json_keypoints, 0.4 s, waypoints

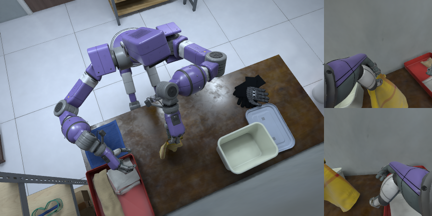R 599 -197 187, 8 74 -66, 100 -4 8, 62, tips 14 8 124, 24 85 125, 6 86 125, -10 40 66. L 595 0 312, 23 -17 -96, -97 -14 -21, 0, tips 16 -40 122, 23 -56 125, 6 -54 125, -10 -43 56. Base. Camera 768 -96 1200, -33 11 -94, 33 94 0
{"right": {"points": [589.3, -285.9, 266.5, 558.5, -195.0, 183.6, 640.1, -198.1, 190.3], "thumb": [14.5, 8.4, 124.0], "index": [24.2, 85.2, 125.2], "middle": [6.4, 85.5, 125.1], "ring": [-10.0, 39.8, 66.0]}, "left": {"points": [567.0, 20.6, 426.5, 585.3, -1.0, 309.5, 604.7, 1.8, 313.8], "thumb": [16.4, -39.6, 122.3], "index": [23.4, -56.1, 124.5], "middle": [5.9, -53.5, 124.7], "ring": [-10.0, -42.9, 55.7]}, "base": [0.0, 0.0, 0.000]}

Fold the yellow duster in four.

{"right": {"points": [590.7, -262.2, 263.7, 557.7, -169.7, 183.0, 641.4, -172.4, 189.4], "thumb": [15.5, 7.3, 123.9], "index": [24.2, 86.3, 125.2], "middle": [6.4, 86.6, 125.1], "ring": [-10.0, 39.8, 66.1]}, "left": {"points": [563.4, 37.6, 478.9, 588.7, 12.7, 363.9, 607.5, 17.2, 368.8], "thumb": [16.6, -48.5, 119.3], "index": [22.5, -51.2, 122.7], "middle": [5.5, -48.5, 121.5], "ring": [-9.9, -42.3, 56.2]}, "base": [0.0, -0.3, 0.000]}
